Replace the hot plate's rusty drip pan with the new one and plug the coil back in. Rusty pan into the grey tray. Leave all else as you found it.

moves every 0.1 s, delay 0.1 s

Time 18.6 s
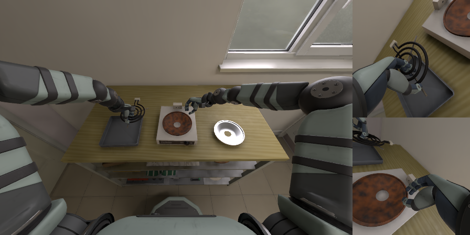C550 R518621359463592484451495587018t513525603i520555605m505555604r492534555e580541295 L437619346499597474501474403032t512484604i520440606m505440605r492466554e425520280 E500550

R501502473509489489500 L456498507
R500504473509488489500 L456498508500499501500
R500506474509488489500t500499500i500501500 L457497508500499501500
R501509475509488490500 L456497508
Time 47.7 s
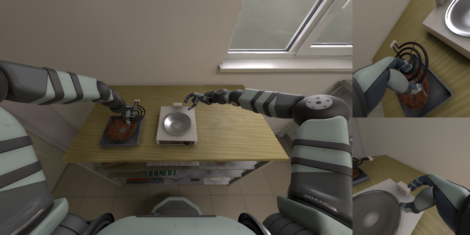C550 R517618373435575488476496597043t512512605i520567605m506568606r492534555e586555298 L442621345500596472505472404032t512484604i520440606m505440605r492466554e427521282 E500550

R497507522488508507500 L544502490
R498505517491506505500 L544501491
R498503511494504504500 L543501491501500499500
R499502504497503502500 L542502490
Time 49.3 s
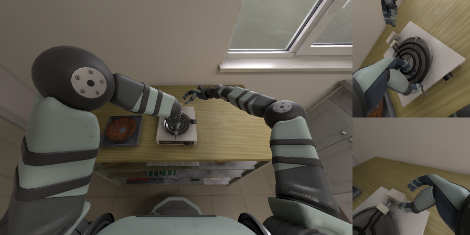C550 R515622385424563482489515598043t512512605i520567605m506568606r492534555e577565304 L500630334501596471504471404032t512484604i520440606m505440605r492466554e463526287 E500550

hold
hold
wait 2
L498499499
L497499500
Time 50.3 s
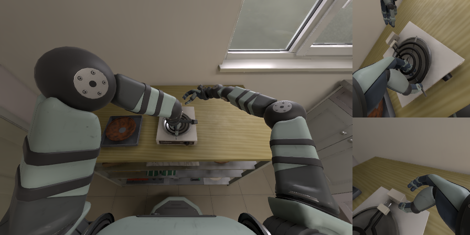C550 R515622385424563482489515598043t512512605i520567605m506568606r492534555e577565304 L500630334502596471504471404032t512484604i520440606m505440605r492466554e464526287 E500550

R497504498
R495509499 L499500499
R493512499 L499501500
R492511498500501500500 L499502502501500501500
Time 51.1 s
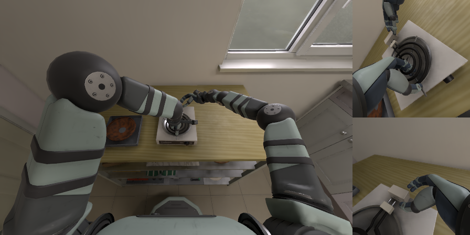C550 R511629385424563483490515598037t512515605i520564605m506564606r492534555e574569305 L500632335500596471504471404032t512484604i520440606m505440605r492466554e465528288 E500550

Rt500504500i500495500m500494500 L499504501
Rt500504500i500496500 L499503500501500500500
Rt501504499i500498500m500497499 L500503500
Rt501510498i499495499m500495498r500500498
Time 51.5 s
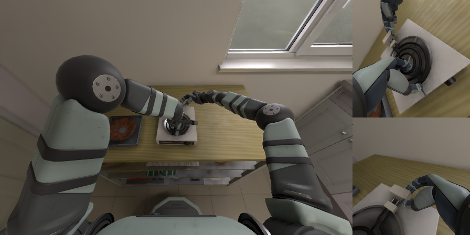C550 R510629384424563483490515598026t512520605i520559605m506559606r492534555e573570305 L500634336500596472504472404032t512484604i520440606m505440605r492466554e466529290 E500550

Rt502516495i499492498m499491496
Rt501516495i499491497r500500498
Rt501517495i499489497m499488496r500500498
Rr500500498
Rr500500498
Rm500490497r500500498
hold
Rt501514496i499492498m500491497r500500498
Rt501513496r500500498 L499500499
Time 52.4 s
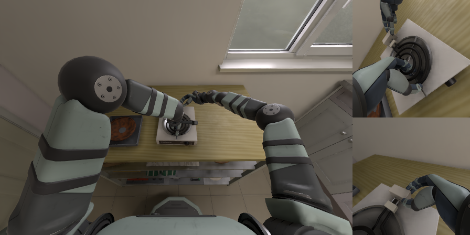C550 R510629384424563483490515598022t513523604i520557605m506558605r492534550e573570305 L501634336500596472504472404032t512484604i520440606m505440605r492466554e466530290 E500550

Ri499493498m499492497
Rt501512497r500501498
L500500500
L500500501
L499500501
Rt501514496i499492498m500491497r500501499 L499500501
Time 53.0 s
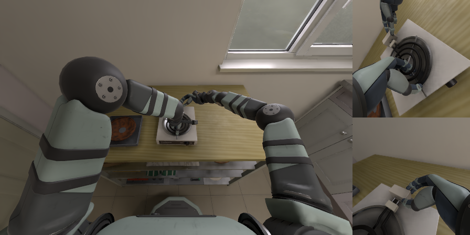C550 R510629384424563483490515598023t512522604i520557605m505558605r492535547e573570305 L501634337500596472504472404032t512485604i520440606m505440605r492466554e467530290 E500550

L499500501
hold
L499500500
hold
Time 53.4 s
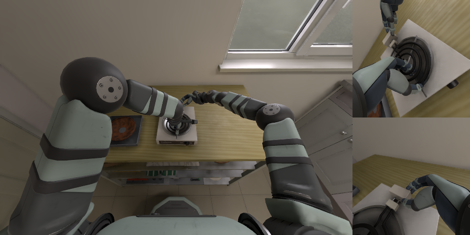C550 R510629384424563483490515598023t512522604i520557605m505558605r492536546e573570305 L501634338500596472504472404032t512485604i520441606m505440605r492466554e466530290 E500550

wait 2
L500501500t501499500
L500501500502500500500t501500500i500499500
L499500500504500500500t501500500m500499500
L499500501506500500500
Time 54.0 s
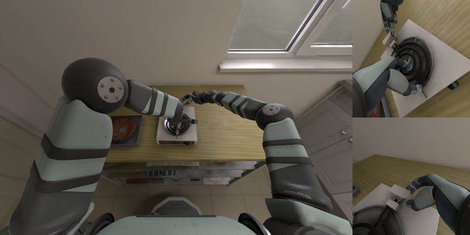C550 R510629384424563483490515598023t512522604i520557605m505558605r492536546e573570306 L501634338500596472504472404034t512487604i520441606m505440605r492466554e467530290 E500550

L500500502506500500500t501500500i500498500m500498500
L500500502506500500500t500499500i500498500m500498500
L499501503505500500500i500498500m500498500
L499501505t501497500
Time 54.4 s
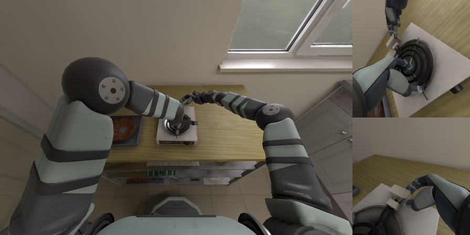C550 R510629385424563483490515598023t512523604i520557605m505558605r492536546e573570306 L501634340500598480504480402040t511491604i520439606m505438605r492466554e468530290 E500550

L499502507
L500503508501500500500t501495500m500499500
R499499496 L500503507
R499500494t500513496 L499503509t501492500m500496501
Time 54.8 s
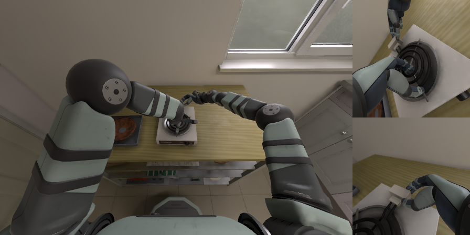C550 R510629385424563483491515598023t512523604i520558605m505558605r492536546e573570306 L501634343500598482504482402042t511493604i520438606m505440605r492466554e468531290 E500550

R499500492 L499503511t502494500i499502500m501497501r500501501
R499500491t500510497i498488497m500488496 L499503511t502488500i499504499m501498501
R498500491t501510497i498484496m500484494 L499502510t502481499i499504499m501499500r500500498
R497501492t503515494i498483496m499482494 L499502509t502473498i499505499m501499500
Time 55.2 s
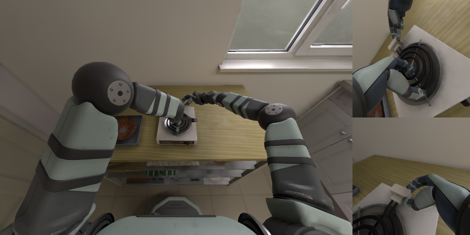C550 R511629384424563485492514599023t512528603i520563606m506563606r492536546e575569306 L501634346500598482504482402041t512499604i520443605m504448603r492466555e469533292 E500550

Rt503517493i498481495m499480493 L499502508t503465495i499506498m500501499
L499502508t503461494i499507498m500501499r500500498
R497501493 Lt503459493i499507498m500502499r500500498
Rt504510496 Li499504498r500500498
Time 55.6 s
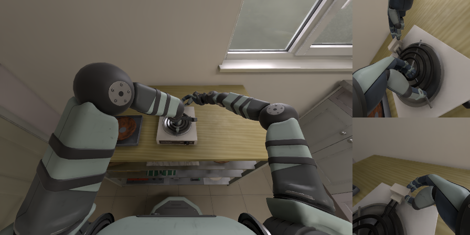C550 R511629384424563485492514599017t511534600i521564606m506564607r492536546e575569306 L501635346500598481504481402038t511501604i519449603m504451601r492466552e469533292 E500550

Rt504508497i498482496m498481494 Li500502499r500500498
R496501494 L499501506t503461494m501500500r500500498
R496501495t504507498i498483496m499482494 L499501504t504460493m501501499r500500498
R497501497t504506498 L499500501
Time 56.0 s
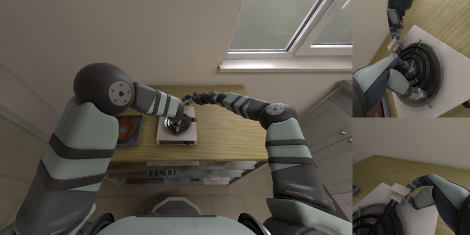C550 R511629384424563485492514599017t511534601i521564606m506564607r492536546e575569306 L501635346500598481504481402036t511500604i519453602m504451602r492466550e469533292 E500550

R497501500t503505499i498484497m499483495 L499500497t503466495i500499501m500500499r500499498
R497501501t503505498i498486497m499485495 L499500494t502474497i500497501m500499500
R497500500t503505499i499490498m499489497 L499500492t502483499i500496501m500499501
R497500499t503503499i499494499m499493498 L499500490t502489500i500497501m500499501r500499499
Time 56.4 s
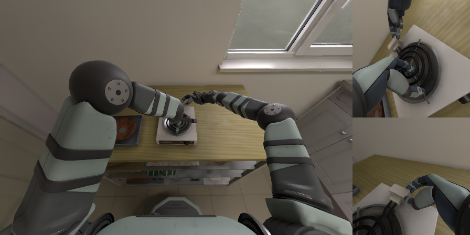C550 R511629384424563483490515598017t511530602i520559606m506559606r492536546e574569306 L501634344500598481504481402035t511493604i519447604m505445603r492465548e468531291 E500550

R496500498t502501500i499496499m499496499 L499500490t502493500i500498500
Rt502500500i499497499m500498499 L499501491t502497500m500501499r500499500
R496500497t501499501i500498500m500499500r500500501 Lt501500501i500501500r500500502
Rt501497501i500499500r500499502 L499501494t501502501i500502500m500503499r500501503
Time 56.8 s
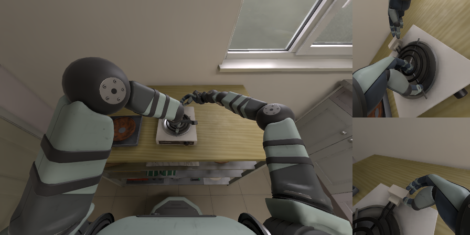C550 R511629385424563483490515598017t511527603i520557605m505556605r492536546e573569305 L500634341500598482505482402035t512486604i520439605m505438606r492464547e468530289 E500550

Rt502497501r500499503 Lt501503501i500502500r500501503
Rt502496501r500499503 Lt501503500m500503499r500501503
Rt502496501r500499503 Li500502500r500501503
Rt502496501i500500499
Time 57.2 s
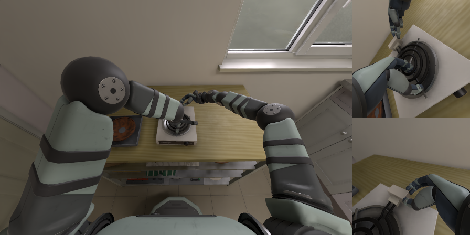C550 R511629385424563483491515598018t511526603i520557605m505556605r492535549e573569305 L500634341500598482505482402037t512487605i520438606m506437606r492465550e467529289 E500550

Rt502493501i500502500m500502500r500500503 Lt501503500i500500499m500501500r500500502
Rt502489501i500507500m500508500r500500504 Li500496500m500497500r500500503
Rt502486501i500510500m500511500r500500504 Lt500503500i500493499m500495499
Rt502489501m500510500 Li500494500m500495499
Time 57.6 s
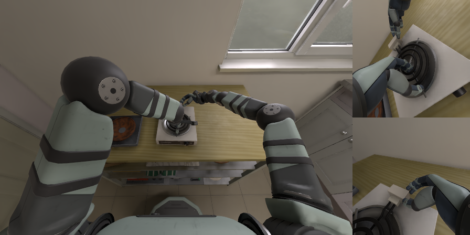C550 R511629384424563483490515598025t511521604i520559605m505559605r492534553e573569305 L500634340500598482505482402041t512489604i520436605m506435606r492466553e468529289 E500550

Rt500494500m500505500 Lt500502500i499495500m499496499r500500501
Lt500502500i499496500
hold
Lm500501500
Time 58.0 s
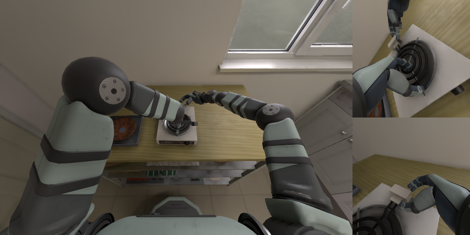C550 R510629384424563483490515598044t513511604i520567605m505568606r492534555e573570306 L501634340500598482504482402048t512491604i520430605m505429605r492466555e468530289 E500550

L498500499
L498499500
R500498499
R501497499 L497498501
R504493500 L497495501i499500500
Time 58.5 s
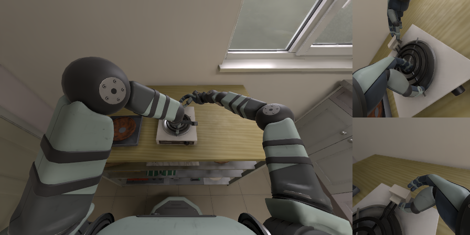C550 R510629385424563483490515598044t513511604i520567605m505568606r492534555e573570306 L501634340500598482504482402050t512492604i520429605m505430605r492466555e468530289 E500550

R506488500 L497491500t500499500
R509484500 L496487499502499500500i499500500
R512481499500500499500 L494484497503499500500m500501500e492491496
R516478496 L487480494506500500500m500502500e489486492
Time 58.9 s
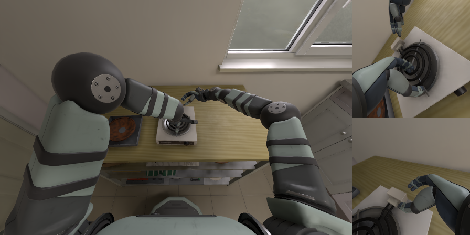C550 R514624385424563483490515598044t513511604i520567605m505568606r492534555e575567304 L500630341500599484505484401050t512491604i520429605m506428605r492466555e467528288 E500550

R519476493 L481477490510500499500i500501500
R523474489 L476474487513500499500
R525474486 L472473486516500500500i501501500
R522477487 L472474487516500500500
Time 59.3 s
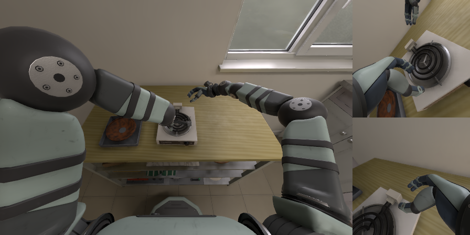C550 R524614382425563483491515598044t513511604i520567605m505568606r492534555e582560301 L491620337501600500504500400048t512491604i519430605m505430605r492466555e462519281 E500550

R517481490 L474478488513500500500
R512487493 L480485491510500500500
R507492495 L486489495507500500500
R503496498 L492494497504500500500
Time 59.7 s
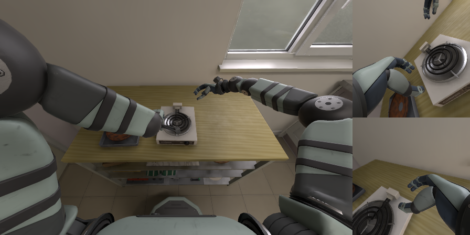C550 R531607378424563483490515598044t513511604i520567605m505568606r492534555e589554296 L481612334501598519504519402048t512491604i520430605m505431605r492466555e457512272 E500550

hold
hold
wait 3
R498498498
hold
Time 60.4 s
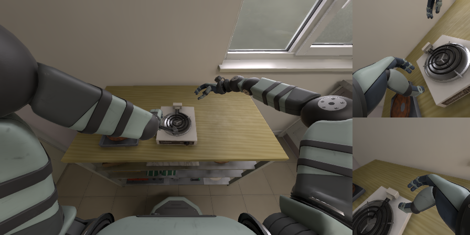C550 R531606378424563483490515598044t513511604i520567605m505568606r492534555e590553295 L480611334501598521504521402048t512491604i520430605m505431605r492466555e457511271 E500550

R499499498
hold
hold
hold
